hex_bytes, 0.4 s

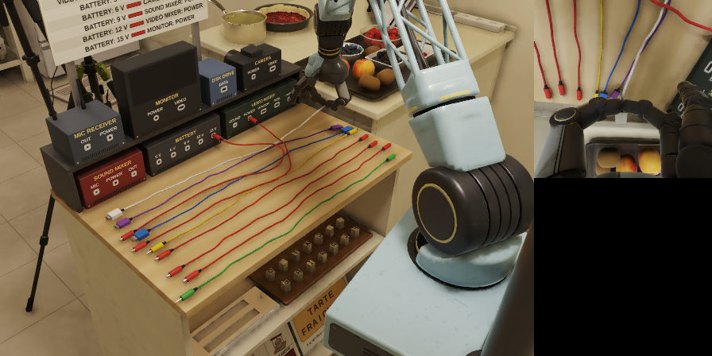R 167 728 1371, 2 98 18, -80 -9 60, 0, tips 0 -13 158, 30 97 175, 0 7 161, -30 98 175. Camera 832, 0 59 81, 100 0 0

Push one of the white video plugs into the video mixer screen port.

849836730776889492FF780081B7E78008008008007D77DB8007EE804
